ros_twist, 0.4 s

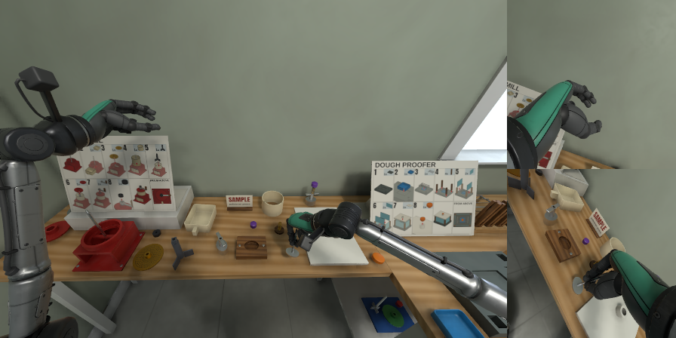R 444 -140 104, 0 0 -100, 85 53 0, 0, tips 15 39 124, 24 50 126, 6 53 125, -10 41 63, -22 39 58. L 552 254 464, 61 -70 -38, -79 -51 -34, 36, tips 15 -21 124, 24 -72 125, 7 -72 125, -10 -40 66, -21 -39 59. Base. Camera 116 -1 595, 84 -1 -54, -1 -100 0

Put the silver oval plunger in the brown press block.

right_twist: {linear: {x: 0.026, y: 0.086, z: 0.041}, angular: {x: 0.00, y: 0.02, z: 0.23}}
right_gripper: {position: 0.000}
right_thumb: {thumb_x: 0.000, thumb_y: 0.000, thumb_z: 0.000}
right_index: {index_x: 0.000, index_y: 0.000, index_z: 0.000}
right_middle: {middle_x: 0.000, middle_y: 0.000, middle_z: 0.000}
right_ring: {ring_x: 0.000, ring_y: 0.000, ring_z: 0.000}
right_little: {little_x: 0.000, little_y: 0.000, little_z: 0.000}
left_twist: {linear: {x: -0.009, y: -0.006, z: -0.040}, angular: {x: 0.36, y: 0.05, z: -0.06}}
left_gripper: {position: 0.036}
left_thumb: {thumb_x: 0.000, thumb_y: 0.000, thumb_z: 0.000}
left_index: {index_x: 0.000, index_y: 0.000, index_z: 0.000}
left_middle: {middle_x: 0.000, middle_y: 0.000, middle_z: 0.000}
left_ring: {ring_x: 0.000, ring_y: 0.000, ring_z: 0.000}
left_little: {little_x: 0.000, little_y: 0.000, little_z: 0.000}
cmd_vel: {linear: {x: 0.000, y: 0.000}, angular: {z: 0.000}}
